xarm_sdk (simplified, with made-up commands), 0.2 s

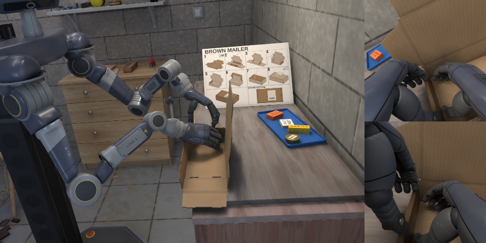R 569 16 865, 30 56 -78, 95 -25 18, 61, tips 10 9 124, 21 86 125, 4 85 125, -14 83 122, -28 88 109. L 556 42 918, -1 -27 -96, -100 -1 1, 63, tips 16 -7 124, 22 -85 126, 4 -86 126, -12 -86 122, -28 -88 109. Base. Camera 570 -968 1390, -8 91 -41, 99 5 -9
right.set_servo_cartesian([569.0, 16.4, 864.9, 166.8, -37.0, 83.1])
right.set_gripper_position(542)
right.move_thumb(10.2, 9.3, 123.8)
right.move_index(21.3, 85.7, 125.3)
right.move_middle(3.9, 85.2, 124.9)
right.move_ring(-13.7, 83.2, 122.3)
right.move_little(-27.6, 88.4, 109.2)
left.set_servo_cartesian([556.3, 41.8, 917.9, 179.3, -15.5, -89.3])
left.set_gripper_position(558)
left.move_thumb(15.6, -7.2, 124.3)
left.move_index(21.5, -84.5, 125.7)
left.move_middle(4.2, -85.9, 125.5)
left.move_ring(-12.3, -86.1, 121.8)
left.move_little(-27.8, -88.1, 109.1)
base.move(0.0, 0.0, 0.0)

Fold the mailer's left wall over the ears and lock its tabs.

right.set_servo_cartesian([570.7, 20.5, 861.1, 167.0, -35.9, 82.8])
right.set_gripper_position(602)
right.move_thumb(0.5, 2.9, 121.9)
right.move_index(20.8, 85.6, 125.5)
right.move_middle(3.9, 85.3, 124.9)
right.move_ring(-12.7, 85.5, 121.3)
left.set_servo_cartesian([554.6, 39.6, 896.5, 178.5, -15.0, -89.0])
left.set_gripper_position(555)
left.move_thumb(15.2, -8.0, 124.6)
left.move_index(21.3, -85.4, 124.8)
left.move_middle(4.2, -86.1, 125.6)
left.move_ring(-12.2, -86.5, 121.8)
left.move_little(-27.6, -87.5, 109.1)
